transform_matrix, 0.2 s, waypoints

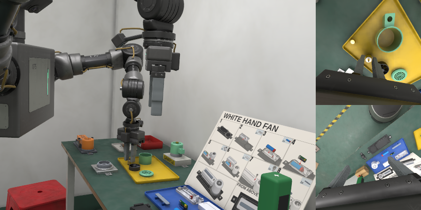R 496 -394 331, 0 0 -100, 0 100 0, 110. L 443 158 31, 0 1 -100, 78 -63 0, 22. Camera 454 -1014 414, 8 99 -13, 100 -7 6
right matrix: -1.000 0.000 0.000 0.496 0.000 1.000 0.000 -0.394 0.000 0.000 -1.000 0.331; gripper: 0.110
left matrix: 0.632 0.775 0.000 0.443 0.775 -0.632 0.005 0.158 0.004 -0.003 -1.000 0.031; gripper: 0.022

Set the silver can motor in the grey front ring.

right matrix: -1.000 0.000 0.000 0.496 0.000 1.000 0.000 -0.393 0.000 0.000 -1.000 0.331
left matrix: 0.626 0.780 0.001 0.443 0.780 -0.626 0.005 0.158 0.004 -0.003 -1.000 0.034; gripper: 0.008
